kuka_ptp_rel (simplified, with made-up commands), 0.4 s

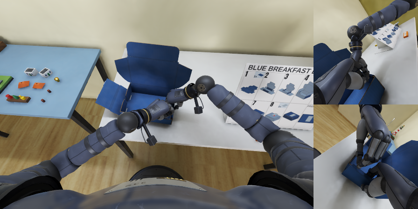R joints 30 35 -46 102 66 -67 -40, 462 -92 42, 5 -1 -100, 16 99 0, 4, tips 15 38 124, 20 57 124, 5 57 124, -13 57 122, -28 58 109. L joints 14 27 -54 120 18 -42 14, 401 -60 86, 24 -38 -89, -56 70 -45, 0, tips 17 -51 121, 21 -61 125, 4 -50 124, -12 -51 122, -28 -53 109. Torso joints 719. Base. Head -1 58. Camera 116 0 636, 53 -1 -85, -2 -100 0

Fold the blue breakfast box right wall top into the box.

R: GRIP(0.0)
L: PTP_REL {A1 0.03, A2 0.02, A3 0.01, A4 0.00, A5 0.05, A6 0.00, A7 0.00}
L: SET_thumb({thumb_x 0.7, thumb_y -3.3, thumb_z -2.3})
L: SET_index({index_x -0.5, index_y 2.4, index_z -1.5})
